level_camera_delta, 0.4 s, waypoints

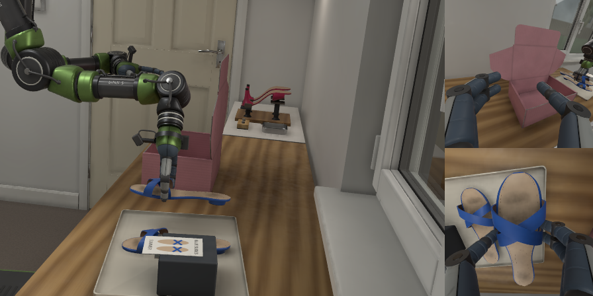R -96 451 1204, 0 100 0, -3 0 100, 66, tips 0 -41 145, 12 41 146, -12 42 147. L -204 286 1807, 87 9 -49, -49 0 -87, 59, tips 0 39 145, 12 -38 146, -12 -38 146. Base. Camera 555, 2 27 96, 100 -9 0

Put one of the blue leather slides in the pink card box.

R498497502500499500485t500514498i500487499m500489499 L500500500t500500500i500500500m500500500 B500500500
